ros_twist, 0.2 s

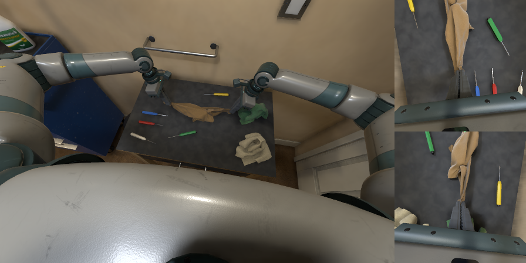R 550 -108 827, 0 26 -97, 100 0 0, 2. L 550 235 826, 0 -21 -98, -100 0 0, 2. Base. Camera 115 10 1471, 41 6 -91, 15 -99 0

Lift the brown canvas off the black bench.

right_twist: {linear: {x: 0.000, y: 0.000, z: 0.000}, angular: {x: 0.00, y: 0.00, z: 0.00}}
right_gripper: {position: 0.000}
left_twist: {linear: {x: 0.000, y: 0.025, z: -0.004}, angular: {x: 0.00, y: 0.00, z: 0.00}}
left_gripper: {position: 0.000}
cmd_vel: {linear: {x: 0.000, y: 0.000}, angular: {z: 0.00}}
